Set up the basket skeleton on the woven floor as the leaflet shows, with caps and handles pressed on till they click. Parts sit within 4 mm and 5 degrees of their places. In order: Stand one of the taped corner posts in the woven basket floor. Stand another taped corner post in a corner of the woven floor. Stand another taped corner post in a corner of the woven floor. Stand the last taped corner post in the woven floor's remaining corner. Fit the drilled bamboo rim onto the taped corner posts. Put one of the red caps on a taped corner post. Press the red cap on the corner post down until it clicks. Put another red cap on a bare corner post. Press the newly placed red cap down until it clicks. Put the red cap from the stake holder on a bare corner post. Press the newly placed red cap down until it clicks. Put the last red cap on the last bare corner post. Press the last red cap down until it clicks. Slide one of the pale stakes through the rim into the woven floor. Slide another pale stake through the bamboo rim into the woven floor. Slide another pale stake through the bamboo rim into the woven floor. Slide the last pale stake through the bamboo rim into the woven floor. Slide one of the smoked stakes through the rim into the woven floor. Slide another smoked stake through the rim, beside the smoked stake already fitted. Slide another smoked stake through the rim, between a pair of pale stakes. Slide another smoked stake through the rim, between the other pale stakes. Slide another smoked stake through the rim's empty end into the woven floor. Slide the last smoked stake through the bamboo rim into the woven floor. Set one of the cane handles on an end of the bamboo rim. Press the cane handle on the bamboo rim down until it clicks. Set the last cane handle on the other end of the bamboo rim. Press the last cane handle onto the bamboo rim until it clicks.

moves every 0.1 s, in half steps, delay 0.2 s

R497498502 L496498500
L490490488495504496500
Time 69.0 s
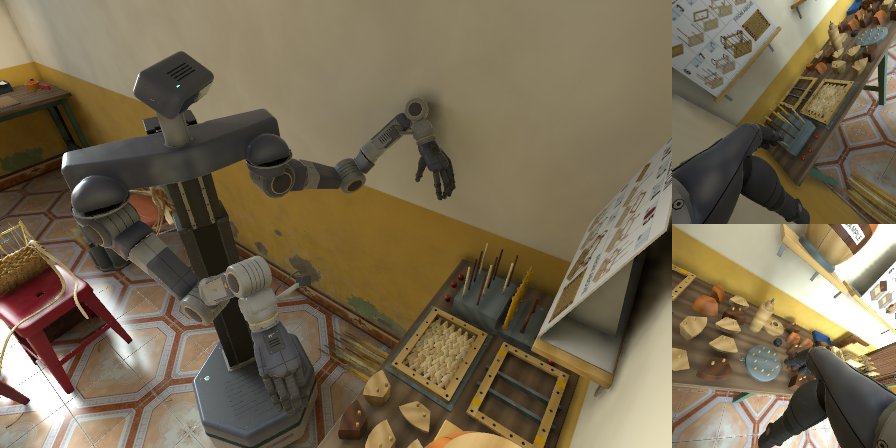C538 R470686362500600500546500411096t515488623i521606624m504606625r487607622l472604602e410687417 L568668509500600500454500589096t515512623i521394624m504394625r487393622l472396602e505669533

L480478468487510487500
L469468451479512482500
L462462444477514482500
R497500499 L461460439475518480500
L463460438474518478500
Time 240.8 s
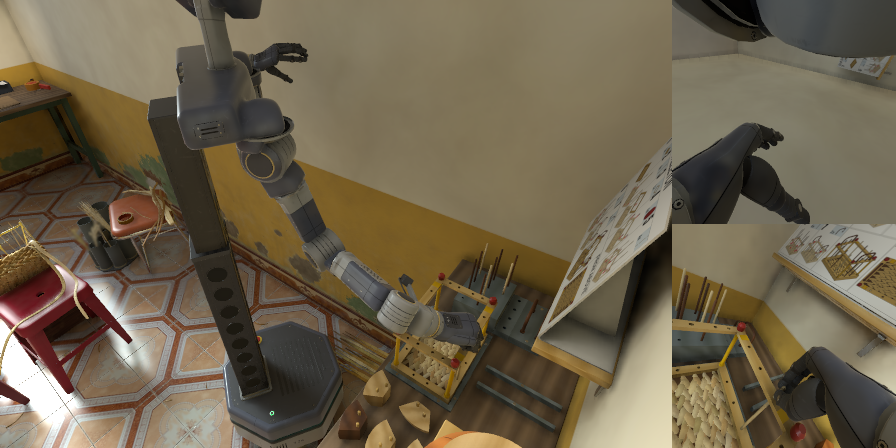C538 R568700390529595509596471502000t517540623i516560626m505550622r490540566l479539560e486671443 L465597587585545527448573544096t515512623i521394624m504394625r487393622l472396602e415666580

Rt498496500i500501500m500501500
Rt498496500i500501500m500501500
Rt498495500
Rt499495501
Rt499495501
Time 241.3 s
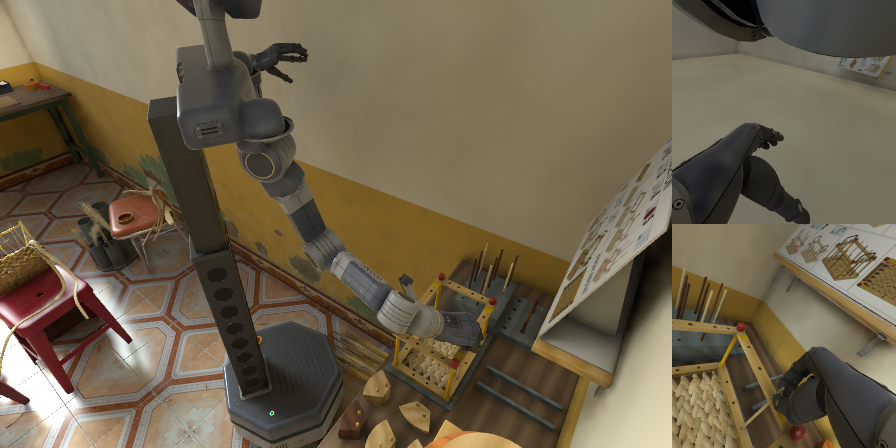C538 R568700390529595509596471502006t516534623i516560626m505551622r490540566l479539560e486671443 L465597587585545527448573544096t515512623i521394624m504394625r487393622l472396602e415666580

Rt499494501
hold
R500496500t500505500i499498499m501491488
R502486499m502490461
R503472498m502495455
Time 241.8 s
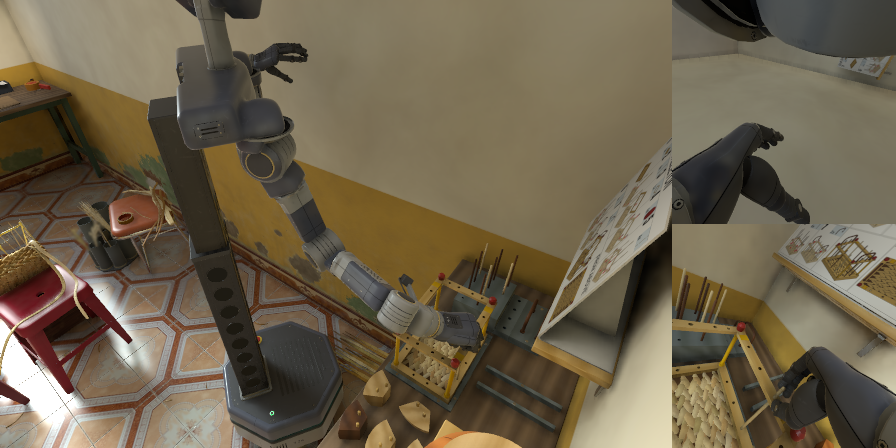C538 R568700390529595509596471502011t514528624i516560626m504549620r490540566l479539560e486671443 L465597587585545527448573544096t515512623i521394624m504394625r487393622l472396602e415666580

R502462496i500497499
R501458497t501507498i501492498m499503487r500500498l500500499
R498474501t500503499i500498499m500501497r500500499
R498492501t501507498i501495498m500500498r500500498l500500498
Rt499498501i499505501m500500501r500500501l501500501
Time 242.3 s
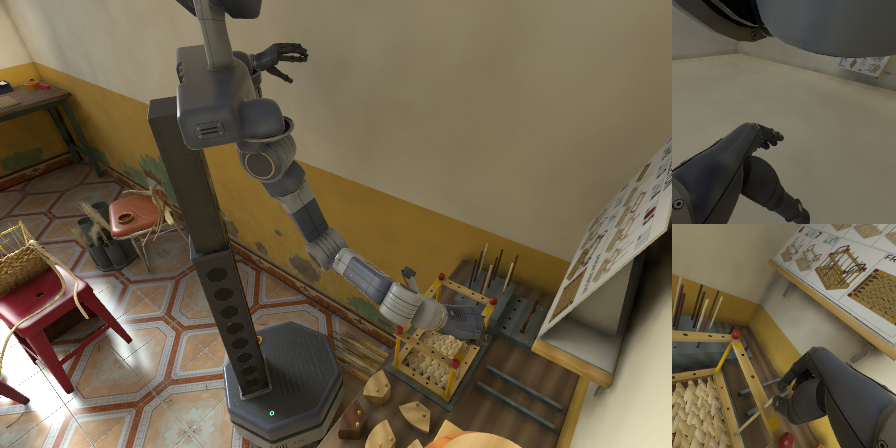C538 R569691389529595509595470502000t515537623i517553624m506543574r490540565l478539559e489670442 L465597587585545527448573544096t515512623i521394624m504394625r487393622l472396602e415666580

Rt500500501i500500501m500501500l501500500
Rt501505499i501495499m500500498r500501498l500501499
R497498499t500498501i500503501m500500501r500500501l500500501
Rm500500501r500500501l500500501
hold
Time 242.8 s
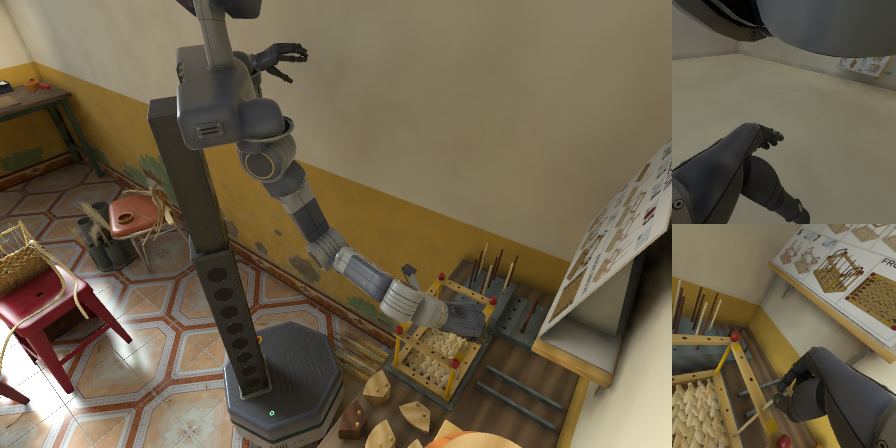C538 R569691390529595509596471502000t516539623i517553624m506544573r490541564l479540558e489670442 L465597587585545527448573544096t515512623i521394624m504394625r487393622l472396602e415666580

hold
Rt499494500m500497503
Rm500500506
hold
Rt500498500m499501506
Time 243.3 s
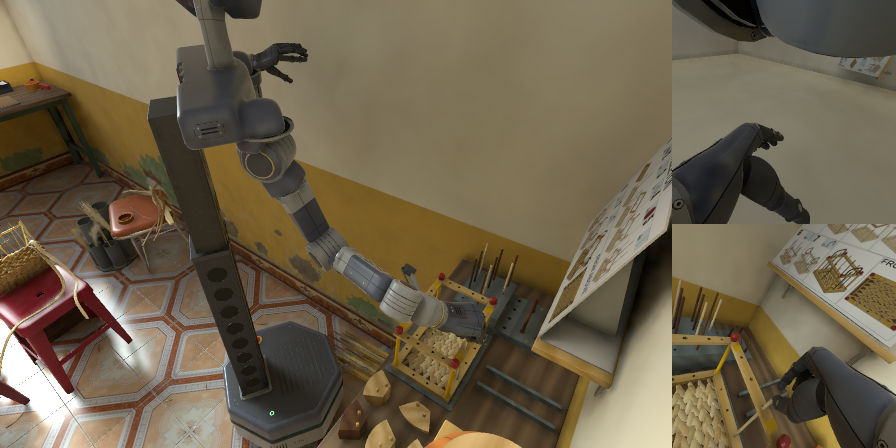C538 R569691390529595509596471502003t514532624i516558626m506542577r490540566l479539560e489670442 L465597587585545527448573544096t515512623i521394624m504394625r487393622l472396602e415666580

Rm499500505
Rm500499504
Rm500499504
Rm500499504
Rm500499504
Rm500499504
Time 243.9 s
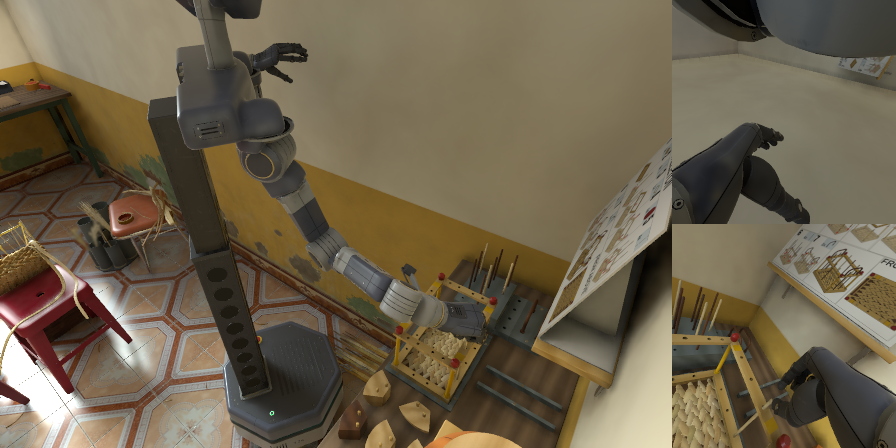C538 R569691390529595509596471502005t514530624i516558626m506542588r490540566l479539560e489670442 L465597587585545527448573544096t515512623i521394624m504394625r487393622l472396602e415666580

Rm500499504
Rm500499504
R500500504m500500504
R513498527m500500504
R527498554498500501500m500500504
R539498572m500500504e489506531
R543498582498500501500m500500504
